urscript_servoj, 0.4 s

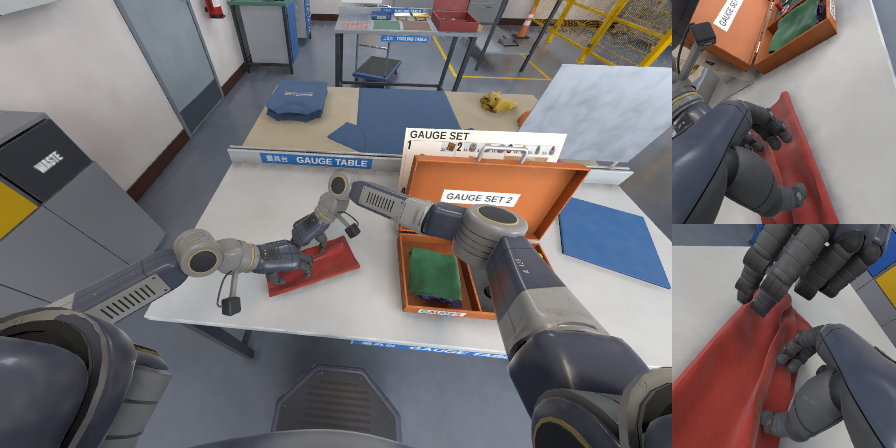R joints 1 70 -89 54 110 -66 -74, 453 113 16, -1 0 -100, -46 89 1, 52, tips 15 14 125, 24 80 125, 6 80 125, -10 40 66, -21 40 59. L joints 84 65 -110 123 76 -46 -29, 354 136 63, 11 -10 -99, -42 90 -14, 46, tips 15 -17 124, 23 -78 125, 6 -78 125, -10 -40 65, -21 -39 59. Torso joints 552. Base. Head 5 52. Camera 107 8 606, 61 5 -79, 9 -100 0
servoj([0.0168, 1.2285, -1.5482, 0.9464, 1.9133, -1.1464, -1.2960]) # right
rq_move(118) # right
set_thumb([0.015, 0.014, 0.125]) # right
set_index([0.024, 0.080, 0.125]) # right
set_middle([0.006, 0.080, 0.125]) # right
set_ring([-0.010, 0.040, 0.066]) # right
set_little([-0.021, 0.040, 0.059]) # right
servoj([1.4580, 1.1377, -1.9161, 2.1413, 1.3234, -0.7990, -0.5076]) # left
rq_move(132) # left
set_thumb([0.015, -0.017, 0.124]) # left
set_index([0.023, -0.078, 0.125]) # left
set_middle([0.006, -0.078, 0.125]) # left
set_ring([-0.010, -0.040, 0.065]) # left
set_little([-0.021, -0.039, 0.059]) # left
set_torso([0.552])
set_base([0.000, 0.000, 0.0000])
set_head([0.0878, 0.9081])

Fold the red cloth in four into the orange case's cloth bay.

servoj([0.0151, 1.2267, -1.5515, 0.9435, 1.9105, -1.1460, -1.2953]) # right
rq_move(116) # right
set_thumb([0.015, 0.013, 0.125]) # right
set_middle([0.007, 0.080, 0.125]) # right
servoj([1.1799, 1.0881, -1.8443, 2.0892, 1.0788, -0.9145, -0.2111]) # left
rq_move(116) # left
set_thumb([0.015, -0.013, 0.124]) # left
set_index([0.023, -0.080, 0.125]) # left
set_middle([0.006, -0.081, 0.125]) # left
set_base([0.000, 0.000, -0.0003])
